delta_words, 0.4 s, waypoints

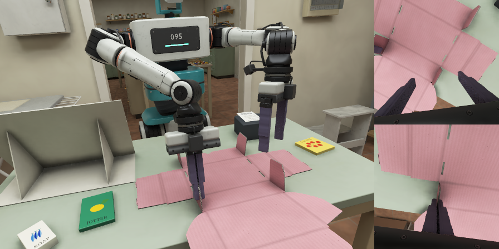R 3 379 459, 5 97 -25, 97 1 24, 2. L 218 293 559, -5 99 -11, 63 12 77, 109. Base. Camera 1230, -3 38 93, 100 7 0

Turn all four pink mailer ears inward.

R left 5 up 9 away 17 tipnear 17 tipright 5 close 2 L left 4 up 8 away 32 tipaway 5 ccw 17 tipright 1 B500500500
